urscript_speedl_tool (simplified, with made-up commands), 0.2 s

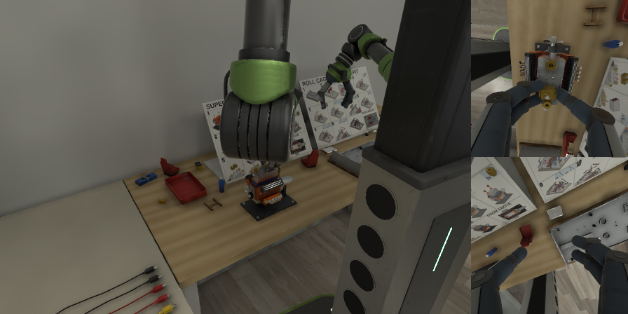R 356 410 1095, 0 100 0, 98 0 19, 65, tips 0 -42 145, 12 40 146, -12 40 146. L 81 483 802, 2 100 -2, -52 3 85, 17, tips 0 17 144, 12 -16 146, -12 -18 146. Base. Camera 1421, -1 50 87, 100 3 0

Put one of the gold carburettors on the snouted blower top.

right: speedl(in_tool([0.000, 0.000, 0.000, 0.00, 0.00, 0.00]), a=5)
right: rq_move(123)
right: set_thumb([0.000, 0.000, 0.000])
right: set_index([0.000, 0.000, 0.000])
right: set_middle([0.000, 0.000, 0.000])
left: speedl(in_tool([0.000, 0.000, 0.000, 0.00, 0.00, 0.00]), a=5)
left: rq_move(249)
left: set_thumb([0.000, 0.061, 0.020])
left: set_index([0.000, -0.044, 0.018])
left: set_middle([0.000, -0.038, 0.014])
set_base([0.000, 0.000, 0.00])
